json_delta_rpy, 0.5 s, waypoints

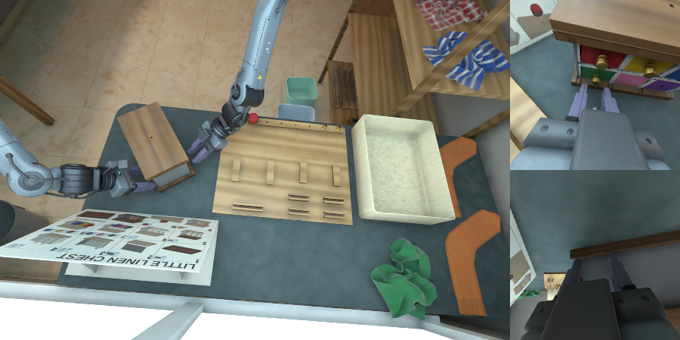R 273 -113 46, -9 61 -79, -99 -14 0, 50. L 247 52 43, 10 -76 -64, -99 -13 0, 28. Base. Camera 637 55 796, -32 21 -92, 39 92 7

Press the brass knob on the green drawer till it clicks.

{"right": {"position": {"x": -1.2, "y": 3.4, "z": -1.0}, "rotation": {"roll": 0.2, "pitch": 0.1, "yaw": 0.3}}, "left": {"position": {"x": -15.0, "y": -9.4, "z": 0.4}, "rotation": {"roll": -0.2, "pitch": -0.1, "yaw": 0.0}}, "base": {"forward": -0.1, "left": 0.1, "turn_left": 0.0}}
